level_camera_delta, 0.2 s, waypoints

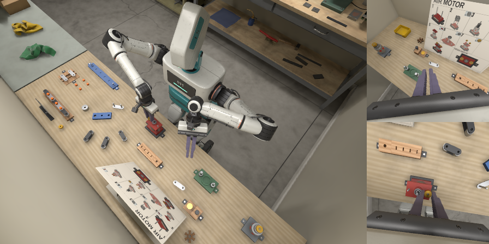R -162 1046 598, 1 100 0, -75 0 67, 25. L 61 928 330, -6 82 -57, -100 0 10, 9. Base. Camera 1151, 3 88 48, 100 -3 0

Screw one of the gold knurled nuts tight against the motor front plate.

R498500500500595501476 L499500500501499500501 B500500500
